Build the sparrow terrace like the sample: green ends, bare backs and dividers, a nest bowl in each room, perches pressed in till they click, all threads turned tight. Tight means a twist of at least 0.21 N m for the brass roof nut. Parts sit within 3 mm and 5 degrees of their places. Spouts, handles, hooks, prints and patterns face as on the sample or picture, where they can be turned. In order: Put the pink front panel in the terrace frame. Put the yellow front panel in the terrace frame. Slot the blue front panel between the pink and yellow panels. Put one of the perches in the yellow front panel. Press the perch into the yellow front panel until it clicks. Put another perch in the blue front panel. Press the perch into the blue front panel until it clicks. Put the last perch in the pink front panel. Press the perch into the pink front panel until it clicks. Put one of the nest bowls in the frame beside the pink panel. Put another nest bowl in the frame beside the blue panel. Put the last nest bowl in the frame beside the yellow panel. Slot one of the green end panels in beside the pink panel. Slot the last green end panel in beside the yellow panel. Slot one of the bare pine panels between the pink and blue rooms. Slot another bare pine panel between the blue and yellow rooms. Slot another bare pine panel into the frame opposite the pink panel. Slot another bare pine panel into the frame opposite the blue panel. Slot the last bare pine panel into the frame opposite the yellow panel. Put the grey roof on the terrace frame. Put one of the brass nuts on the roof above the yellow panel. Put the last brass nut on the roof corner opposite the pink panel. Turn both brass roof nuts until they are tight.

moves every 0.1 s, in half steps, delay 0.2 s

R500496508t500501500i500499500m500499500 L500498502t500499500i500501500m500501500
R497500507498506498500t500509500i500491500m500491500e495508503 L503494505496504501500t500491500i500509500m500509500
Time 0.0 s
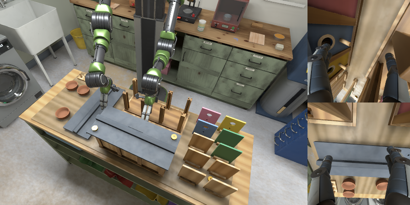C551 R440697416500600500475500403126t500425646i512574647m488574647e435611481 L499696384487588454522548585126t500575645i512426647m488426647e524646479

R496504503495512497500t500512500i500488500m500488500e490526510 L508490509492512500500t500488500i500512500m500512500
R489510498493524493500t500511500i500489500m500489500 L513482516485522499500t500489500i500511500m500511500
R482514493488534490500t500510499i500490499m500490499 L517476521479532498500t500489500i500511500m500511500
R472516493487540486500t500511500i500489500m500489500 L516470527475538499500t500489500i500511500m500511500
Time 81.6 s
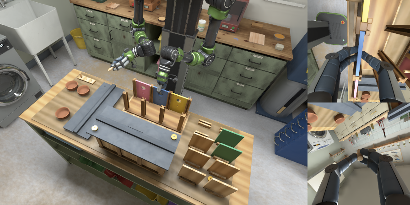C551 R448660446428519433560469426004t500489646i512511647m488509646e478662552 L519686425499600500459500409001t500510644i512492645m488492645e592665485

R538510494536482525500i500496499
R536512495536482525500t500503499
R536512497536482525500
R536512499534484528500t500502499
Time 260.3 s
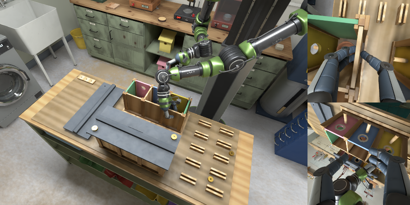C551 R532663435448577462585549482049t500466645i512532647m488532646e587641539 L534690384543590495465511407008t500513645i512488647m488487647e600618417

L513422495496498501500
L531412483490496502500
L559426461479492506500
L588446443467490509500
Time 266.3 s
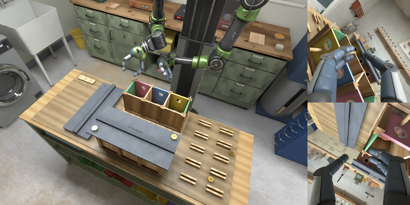C551 R472661439456578456588547494050t500466645i512533647m488533646e514644546 L526665434520502402438423486022t500520645i512481647m488481647e605654462

R491510494503504495500 L517510503495502495500 B500500500
R467528486506508489500 L524522507487504488500
R436548474511514482500 L535540511480504480500
R421560465514518477500 L548550513474506475500
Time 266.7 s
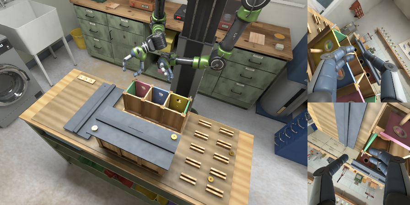C551 R472662438456579457589546494050t500466645i512533647m488533646e514644546 L528666435519501402437423487022t500520645i512481647m488481647e605654462

R414566460515520474500 L558556513470508472500
R414568458515522472500 L564558511469508470500
R414570458517522472500 L564558511469508470500
R412570459517522474500 L562558512469506470500
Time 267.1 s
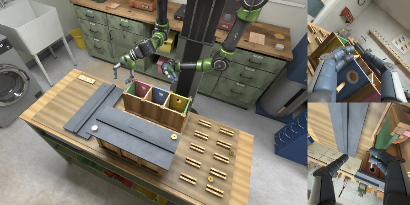C551 R458673433464588468593534487050t500466645i512533647m488533646e521650530 L536674437514482403426433502022t500520645i512481647m488481647e610654461

R410570461517522474500 L560556514470508472500
R408570462517522472500 L558554513470506472500
R410570461515522472500 L549544510475506477500
R412570461515522472500 L537534509482504483500
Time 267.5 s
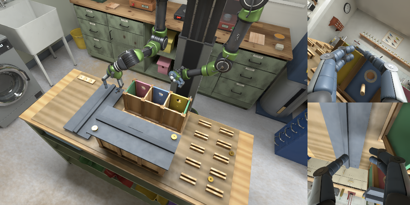C551 R442686425476595482595520477050t500466645i512533647m488533646e515654508 L546684439504462407415450517022t500520645i512481647m488481647e614654459

R413570463515522474500 L522518506490502490500
R417566464515520474500 L511508504
R431554473512516479500 L505502503
R451538479509512486500
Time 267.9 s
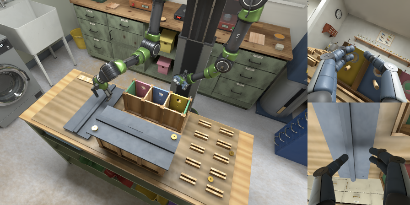C551 R427699418491599494594506466050t500466645i512533647m488533646e501652487 L552689441497453412411461524022t500520645i512481647m488481647e615654458

R474522491505506493500
R489508496
R498500500500500500500
hold
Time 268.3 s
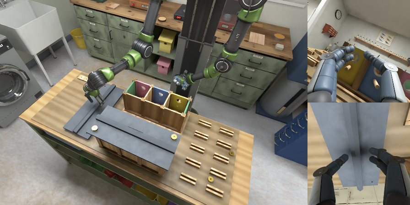C551 R418706415500600499592500460050t500466645i512533647m488533646e489646475 L552689441497453412411462524022t500520645i512481647m488481647e614654458

hold
hold
R497512507502502500500
R493524514502504500500t500504500i500496500m500497500
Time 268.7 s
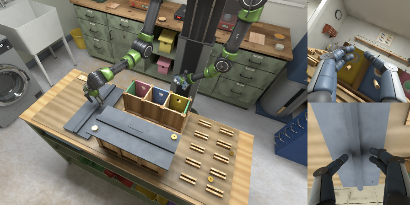C551 R418706415500600499592500460050t500466645i512533647m488533646e489646474 L552689441497452412411461523022t500520645i512481647m488481647e614654458

R493534514t500505500i500495500m500496500
R496536509i500495500
R501534504t500504500i500496500m500496500
R502530502t500500501i500499500m500499500
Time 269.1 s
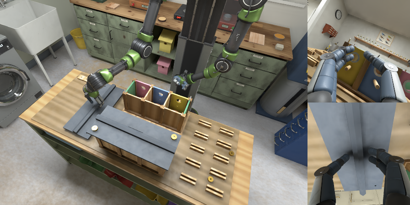C551 R417711416501600500591500458044t500469645i512530647m488531646e488646474 L552689441497453412411461523022t500520645i512481647m488481647e614654458

Rt500508498i500494498m500495499
Rt500502500i500499500m500498500
R502500502t500507498i500495499m500495499
Rt500512496i500490498m500490498
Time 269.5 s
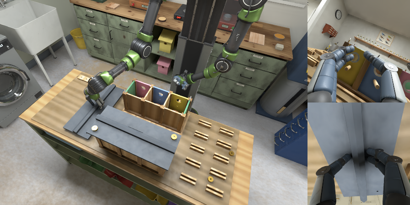C551 R416715416500600500591500458036t500474645i512526646m488527646e488645474 L552689441497453412411461523022t500520645i512481647m488481647e614654458

Rt500503501i500496501m500497501
Rt500496501i500497501m500498501
Rt500503500i500497500m500499500
Rt500516494i500488496m500488497
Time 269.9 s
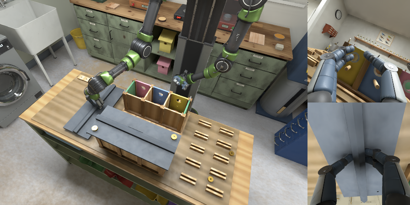C551 R416716416500600500591500458026t500479644i512521646m488522646e488645474 L552689441497453412411461523022t500520645i512481647m488481647e614654458

Rt500528487i500480491m500480492
R502496500t500528486i500478491m500479492
R502480500t500528486i500476490m500478491
R502462500
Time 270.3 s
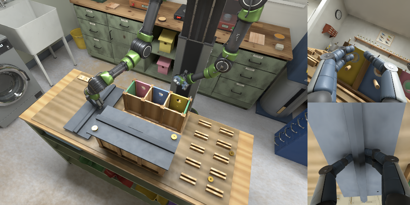C551 R417716416501600500591500458022t500481644i512519645m488520645e488645474 L552689441497453412411461523022t500520645i512481647m488481647e614654458

R500444500
R500434500500498502500
R495416497499496504500
R493398493497494507500
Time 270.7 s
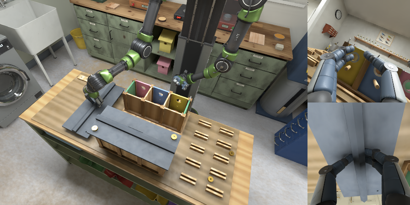C551 R416710416500600500591500458022t500481643i512519646m488520645e488646474 L552689441497453412411461523022t500520645i512481647m488481647e614654458

R492378491496490509500
R494368493496488509500
R505362497496482511500
R520362500496478509500
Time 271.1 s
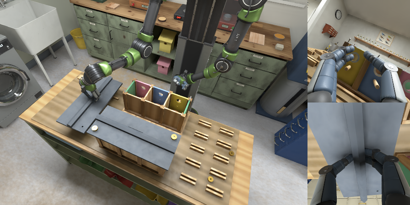C551 R415693415496600499593503462022t500481643i512519646m488520645e489646475 L552689441497452412411462523022t500520645i512481647m488481647e614654458

R542368504498472509500
R560376504499466506500
R578394504501460506500
R593414503503456504500
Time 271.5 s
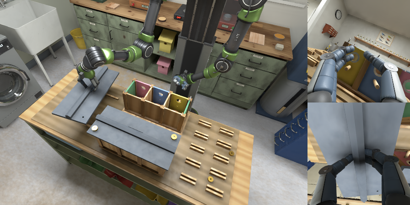C551 R418669415491600496597507475022t500481643i512520646m488520645e490647476 L552689441497452412411462523022t500520645i512481647m488481647e614654459

R603438503504454501500
R608456500506452499500
R614472497506452499500
R619478492508454498500
